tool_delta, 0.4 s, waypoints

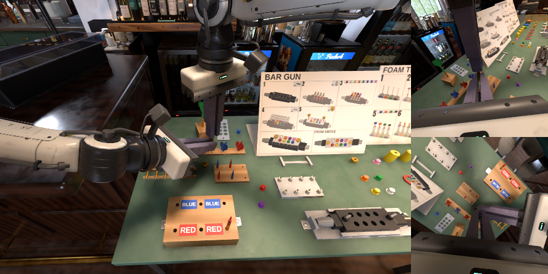R 18 286 320, 0 100 -1, -82 -1 -57, 6. L 12 329 314, 64 50 58, 67 0 -74, 7. Base. Camera 1350, 0 69 72, 100 0 0

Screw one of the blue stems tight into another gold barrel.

R500500500500499610494 L500500500500500500493 B500500500
